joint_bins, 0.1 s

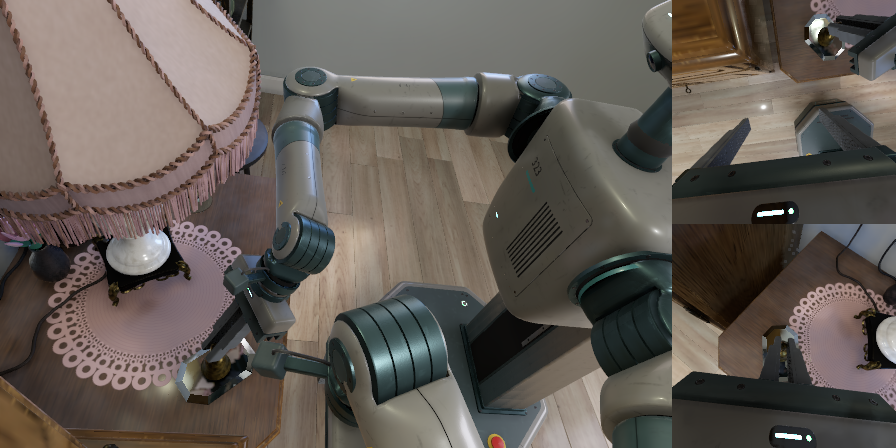R joints 82 5 -91 101 52 -77 69, 614 164 91, 46 26 -85, 50 -87 0, 11. L joints 98 63 -80 129 104 -101 68, 446 317 226, 0 0 -100, 0 -100 0, 128. Torso joints 425. Camera 540 441 766, -15 -64 -75, -98 1 19

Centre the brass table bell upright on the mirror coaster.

128 128 128 128 128 128 128 1 128 128 128 128 128 128 128 255 128
